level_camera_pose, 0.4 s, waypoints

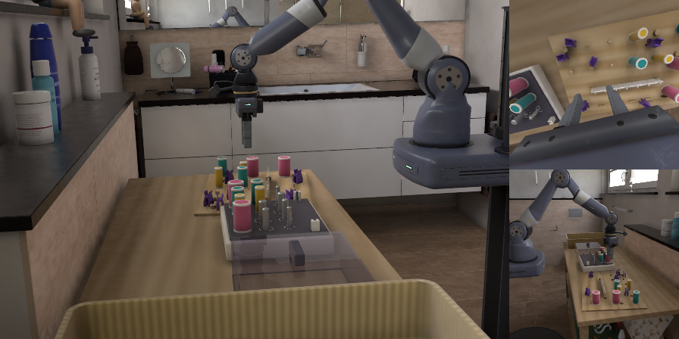R -30 306 1622, -1 100 0, -10 0 99, 46. Base. Camera 1256, -1 23 97, 100 3 0
R492576655499600500490500599046 B500500500

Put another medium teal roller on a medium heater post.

R489585683499600500490500599046
